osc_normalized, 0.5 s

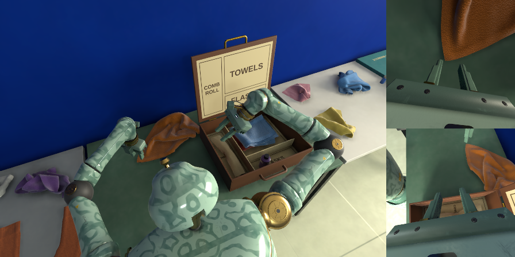R 473 -249 221, 11 67 -74, 99 0 14, 40. L 636 104 59, 4 0 -100, -71 -71 -2, 36. Base. Camera -30 48 924, 62 -22 -75, -38 -92 -5

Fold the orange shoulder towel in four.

[0.000, 0.000, 0.000, 0.000, 0.000, 0.000, 0.27, 0.037, 0.002, -0.077, -0.045, 0.052, 0.237, 0.34, 0.000, 0.000, 0.000]
